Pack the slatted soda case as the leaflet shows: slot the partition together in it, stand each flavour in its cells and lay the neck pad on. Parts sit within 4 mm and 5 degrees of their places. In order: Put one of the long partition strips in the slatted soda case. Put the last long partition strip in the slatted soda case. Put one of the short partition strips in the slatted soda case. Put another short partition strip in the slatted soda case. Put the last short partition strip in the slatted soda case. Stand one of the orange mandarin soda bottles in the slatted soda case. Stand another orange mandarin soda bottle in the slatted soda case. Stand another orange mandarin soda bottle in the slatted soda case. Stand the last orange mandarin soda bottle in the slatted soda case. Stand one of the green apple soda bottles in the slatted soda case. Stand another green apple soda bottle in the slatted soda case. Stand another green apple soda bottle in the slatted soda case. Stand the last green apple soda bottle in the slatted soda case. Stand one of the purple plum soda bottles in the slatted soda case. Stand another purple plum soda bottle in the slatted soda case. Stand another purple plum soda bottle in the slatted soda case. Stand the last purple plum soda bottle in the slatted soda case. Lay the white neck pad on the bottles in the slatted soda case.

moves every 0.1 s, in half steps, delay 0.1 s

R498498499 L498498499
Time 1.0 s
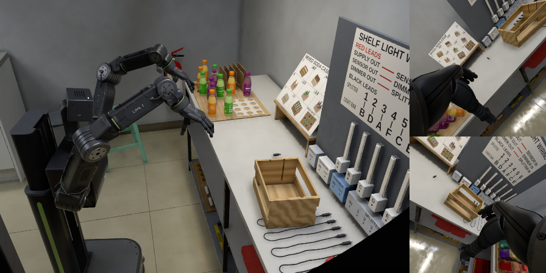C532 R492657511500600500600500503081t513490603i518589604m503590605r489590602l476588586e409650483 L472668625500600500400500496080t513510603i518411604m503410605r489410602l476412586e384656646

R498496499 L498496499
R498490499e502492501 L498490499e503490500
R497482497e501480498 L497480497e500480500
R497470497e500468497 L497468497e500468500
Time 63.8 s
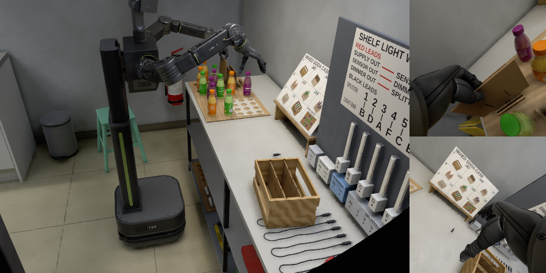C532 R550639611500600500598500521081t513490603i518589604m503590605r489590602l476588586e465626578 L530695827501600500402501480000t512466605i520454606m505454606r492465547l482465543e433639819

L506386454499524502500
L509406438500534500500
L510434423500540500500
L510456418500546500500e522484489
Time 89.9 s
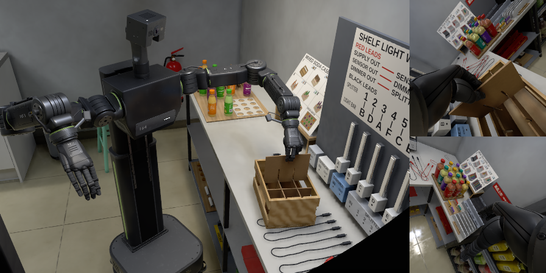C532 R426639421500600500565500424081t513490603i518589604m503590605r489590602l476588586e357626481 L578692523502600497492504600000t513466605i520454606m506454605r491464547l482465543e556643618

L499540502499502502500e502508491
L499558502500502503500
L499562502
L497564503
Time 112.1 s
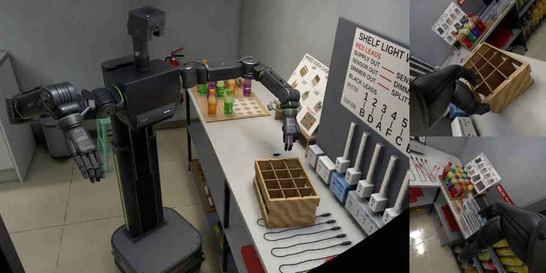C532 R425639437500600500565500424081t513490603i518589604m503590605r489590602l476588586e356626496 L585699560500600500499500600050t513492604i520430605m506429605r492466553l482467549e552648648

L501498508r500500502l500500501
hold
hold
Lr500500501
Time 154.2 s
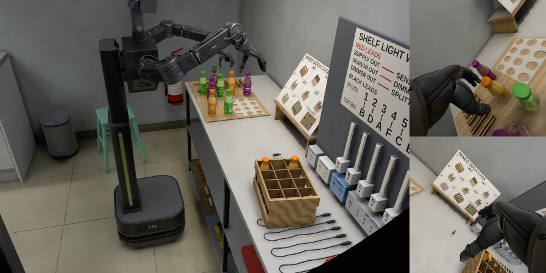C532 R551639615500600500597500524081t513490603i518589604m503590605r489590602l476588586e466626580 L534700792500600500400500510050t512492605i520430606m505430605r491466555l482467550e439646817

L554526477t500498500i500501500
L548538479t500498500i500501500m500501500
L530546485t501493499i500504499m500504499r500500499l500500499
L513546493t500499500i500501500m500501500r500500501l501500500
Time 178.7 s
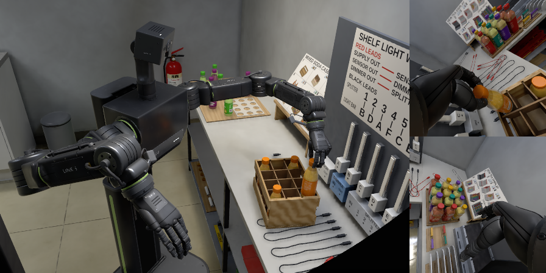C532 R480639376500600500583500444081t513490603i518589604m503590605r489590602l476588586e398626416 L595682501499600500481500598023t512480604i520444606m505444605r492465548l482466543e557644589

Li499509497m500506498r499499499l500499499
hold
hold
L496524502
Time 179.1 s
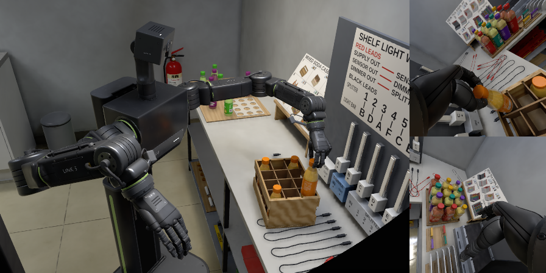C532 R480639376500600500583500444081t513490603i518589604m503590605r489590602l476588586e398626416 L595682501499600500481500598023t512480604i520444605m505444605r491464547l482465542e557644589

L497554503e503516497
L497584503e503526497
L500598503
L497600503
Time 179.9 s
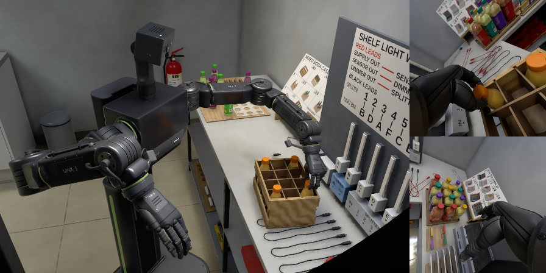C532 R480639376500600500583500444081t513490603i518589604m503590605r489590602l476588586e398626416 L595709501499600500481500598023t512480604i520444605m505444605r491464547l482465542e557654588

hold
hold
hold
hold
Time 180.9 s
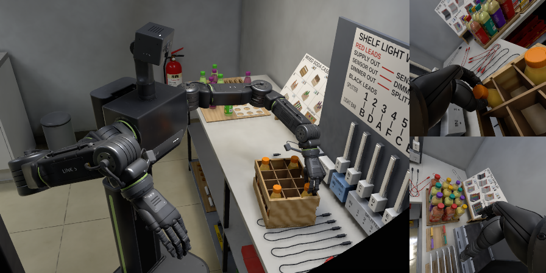C532 R480639376500600500583500444081t513490603i518589604m503590605r489590602l476588586e398626416 L595711501499600500481500598027t512482605i520442606m505443606r491464547l482465542e557655588

Lt500505500i500493500m500493500r500501501l500501501
Lt500510500i500489500m500488500l501502502
Li500489500m500489500r500502505l500501503
Lr500501504l501502504
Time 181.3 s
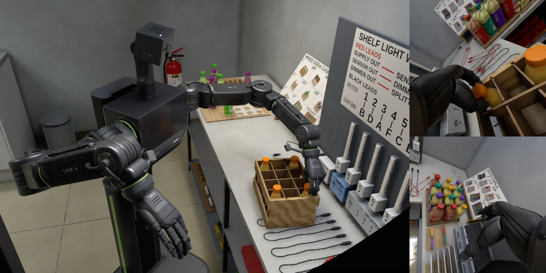C532 R480639376500600500583500444081t513490603i518589604m503590605r489590602l476588586e398626416 L595711501499600500481500598042t512488605i521434606m505434606r491465548l482466544e557655588

Ll500501505
Lt501500500r500499503
Li499500500r500499503
L499496502
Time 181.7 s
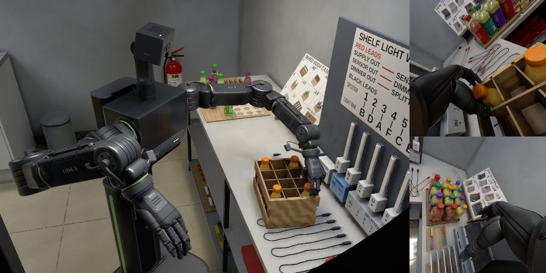C532 R480639376500600500583500444081t513490603i518589604m503590605r489590602l476588586e398626416 L595711501499600500481500598050t512492605i521429606m505429606r491465552l482467549e557655588

L497490503l501500501
L499466504r500501501
L498444512500498500500e498472512
L503438541501494498500
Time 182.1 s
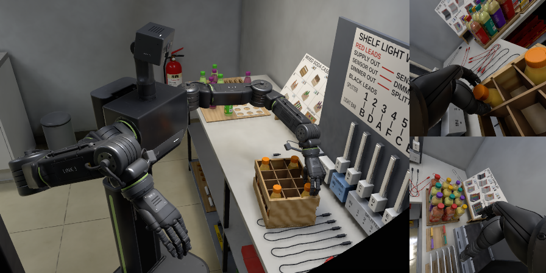C532 R480639376500600500583500444081t513490603i518589604m503590605r489590602l476588586e398626416 L595708501500600500481500598050t513492605i520429606m505429606r491465555l482468550e557654589

L506448572501488498500r500501501
L508468589500486500500
L509484582500488500500
L505494555
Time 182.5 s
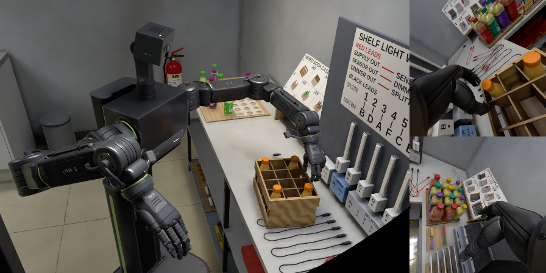C532 R480639376500600500583500444081t513490603i518589604m503590605r489590602l476588586e398626416 L597700512500600500474500597050t513492605i520429606m505429606r491467555l482467550e553650600

L502498527502496501500
L499500507
hold
hold
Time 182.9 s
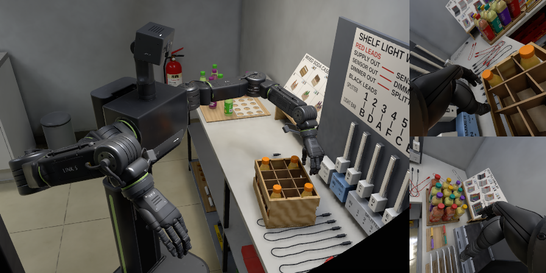C532 R480639376500600500583500444081t513490603i518589604m503590605r489590602l476588586e398626416 L597700517500600501472500596050t513492605i520429606m505429606r491467556l482467550e553650602

hold
B498503503
B495509508
B491516514
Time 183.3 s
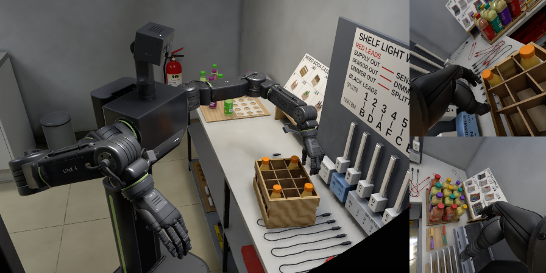C532 R481639377500600500583500444081t513490603i518589604m503590605r489590602l476588586e399626417 L597700518500600501471499596050t513492605i520429606m505429606r491467556l482467550e552650605

B487523520
B484530527
B480536532
B477541537
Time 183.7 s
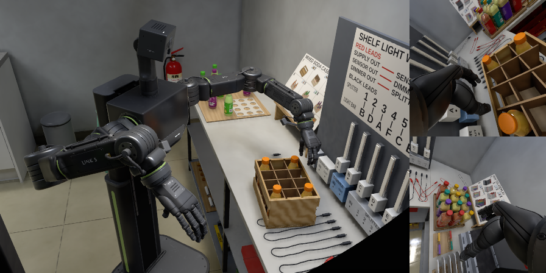C532 R492639392500600500586500450081t513490603i518589604m503590605r489590602l476588586e409626428 L599700541500600501465499594050t513492605i520429606m505429606r491467556l482467550e548650627

B473546541
B471550546
B468554550
B466557553
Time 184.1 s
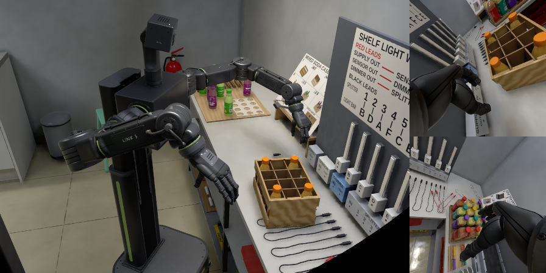C532 R511639423500600500592500461081t513490603i518589604m503590605r489590602l476588586e425626449 L599700583500600501454499589050t513492605i520429606m505429606r491467556l482467550e536650664

B464560555
B463562557
B462564558
B461564559
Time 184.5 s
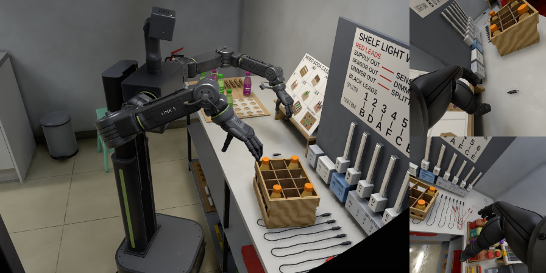C532 R529639466500600500597500476081t513490603i518589604m503590605r489590602l476588586e440626478 L590700638500600501440499580050t513492605i520429606m505429606r491467556l482467550e515650708

B461564559
B462563558
B463562556
B465560554
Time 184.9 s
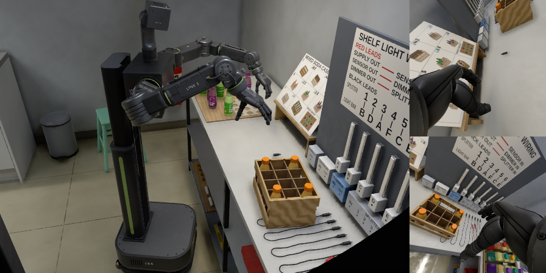C532 R540639514500600500600500493081t513490603i518589604m503590605r489590602l476588586e450626510 L571700694500600500427500569050t513492605i520429606m505429606r491467556l482467550e485650750

B467557552
B469553549
B471549545
B474544540
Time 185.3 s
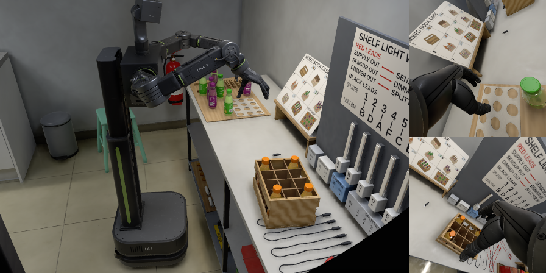C532 R544638557500600500600500508081t513490603i518589604m503590605r489590602l476588586e455626539 L547700740500600500418500557050t513492605i520429606m505429606r491467556l482467550e455650781

B477539535
B481533530
B485527525
B489521519
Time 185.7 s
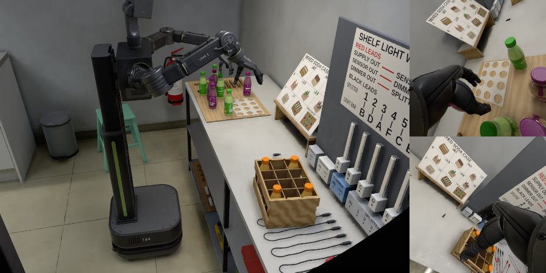C532 R542638585500600500598500518081t513490603i518589604m503590605r489590602l476588586e456626557 L527700767500600500413500549050t513492605i520429606m505429606r491467556l482467550e434650798

B492515513
B496507507
hold
hold
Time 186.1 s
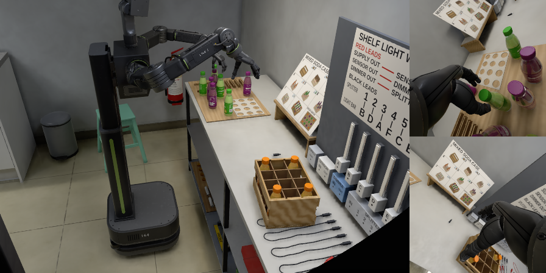C532 R541638595500600500598500521081t513490603i518589604m503590605r489590602l476588586e456626562 L520700776500600500411500546050t513492605i520429606m505429606r491467556l482467550e428650802

hold
hold
hold
hold
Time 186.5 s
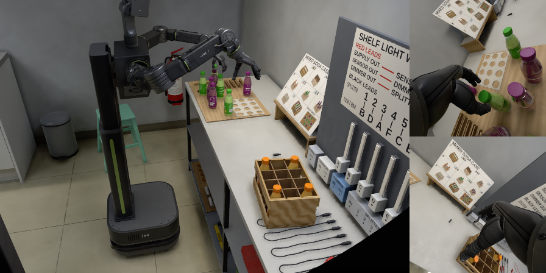C532 R542639594500600500598500521081t513490603i518589604m503590605r489590602l476588586e456626561 L521700775499600500411499546050t513492605i520429606m505429606r491467556l482467550e428650802

hold
hold
hold
hold
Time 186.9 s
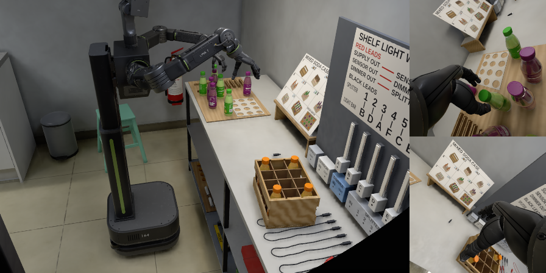C532 R541639594500600500598500521081t513490603i518589604m503590605r489590602l476588586e456626561 L520700775499600500411499546050t513492605i520429606m505429606r491467556l482467550e428650802

hold
L511520506t500497500i500502500m500504500
L524540509t500495500i500504500m500505500
L524556509498500499500m500505500
L513556506t500496500i500504500m500506500
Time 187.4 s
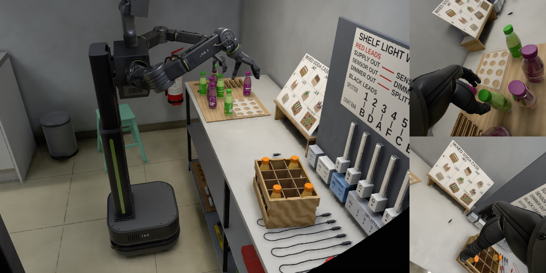C532 R541639594500600500598500521081t513490603i518589604m503590605r489590602l476588586e456626561 L523704776499600500411499546044t513489605i520432606m505433606r491467556l482467550e431653801

L502540501t500496500i500505500m500506500
L496518499501500498500t500496500i500505500m500506500
L496504499t500496500i500506500m500506500
Lt500496500i500506500m500506500
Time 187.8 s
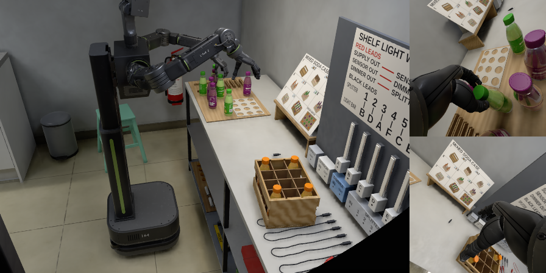C532 R541639594500600500598500521081t513490603i518589604m503590605r489590602l476588586e456626561 L524710777500600500411500546033t513484605i520437606m505440606r491467556l482467550e432655800

Lt499495500i500506500m500506500
Lt499495500i500506500m500501500
Lt499500500i500506500
Lt500496499i500502499m500503499
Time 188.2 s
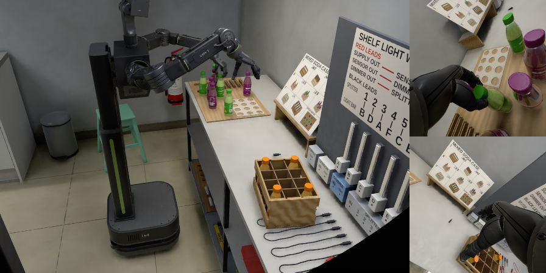C532 R541639594500600500598500521081t513490603i518589604m503590605r489590602l476588586e456626561 L524710776500600500411500546026t513481605i520443606m505443606r491467556l482467550e432655800

Lt501491498i500504499m500507498r500499499l500500499
Lt501490498m500506498r500500497l500500498
Lt501489498i499505499l501500498
Lr500500498l501500498
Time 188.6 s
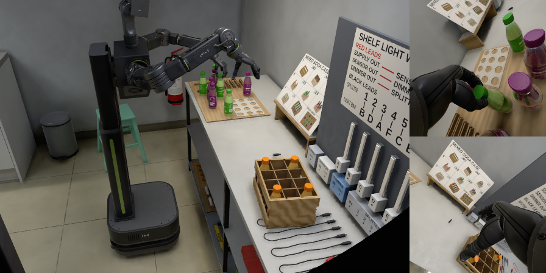C532 R541639594500600500598500521081t513490603i518589604m503590605r489590602l476588586e456626561 L524711777500600500411500546024t513481605i520444606m506444606r492467553l482467548e432655800

Lr500500498l501499498
L497496500m500506498r500500498
L497480500r500500498l500500498
L497458500
L498426499t501489497r500500498l500500498
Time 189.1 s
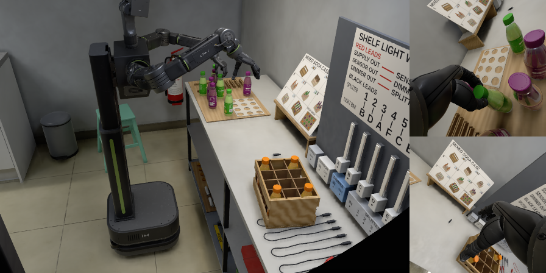C532 R541639594500600500598500521081t513490603i518589604m503590605r489590602l476588586e456626561 L524708777500600500411500546024t513481605i520444606m506444606r492466551l482467546e431654800

L498400499500498500500t501487497i499506498r500500498
L498386499500496500500t501486497i499507498m499507498r500499498l500499498e504458498
L498380499500496500500t501485496m499508497r500499498e505452497
L501378498500494500500
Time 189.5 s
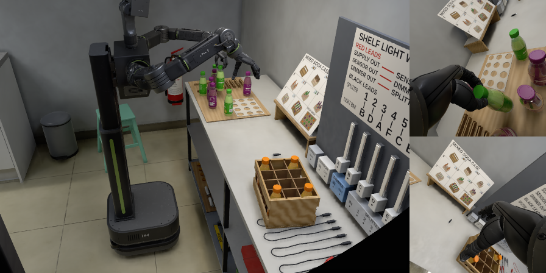C532 R541639594500600500598500521081t513490603i518589604m503590605r489590602l476588586e456626562 L524691777500600500410500545023t513480605i520444606m505444606r492466549l482466544e431648801

L503380497500490500500r500499499l500499499
L505390497500484500500
L505406497500480500500
L505430497500480500500
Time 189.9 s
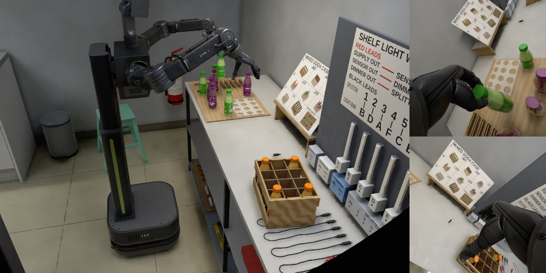C532 R541639594500600500598500521081t513490603i518589604m503590605r489590602l476588586e456626562 L525672776500600500407500537023t513480604i520444606m505445606r492465548l482465543e432641799

L503454497500484500500r500499499
L501476498500490500500
hold
hold
